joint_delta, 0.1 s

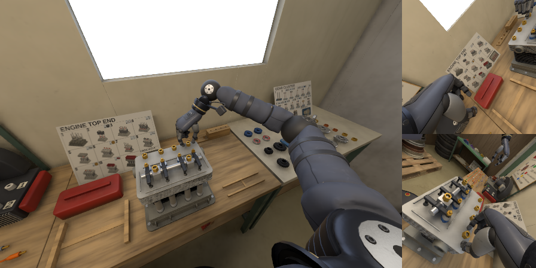R joints 81 45 -69 90 112 -80 -49, 526 -146 251, 0 0 -100, -7 100 0, 16, tips 15 25 125, 15 69 126, 6 43 74, -10 40 66, -22 39 60. L joints 113 83 -88 110 99 -76 4, 469 370 352, 0 0 -100, -91 42 0, 15, tips 14 -26 125, 15 -67 126, 6 -44 74, -10 -40 66, -21 -39 60. Torso joints 682. Base. Head -23 39. Camera 129 -34 625, 72 -31 -63, -39 -92 0

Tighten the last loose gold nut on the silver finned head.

R500517499529477532565499t500501500i500499500m500500501r500500500l500500500 L500500500501500500501500t500500500i499501500m500500500r500500500l500500500 B500500500 E501500
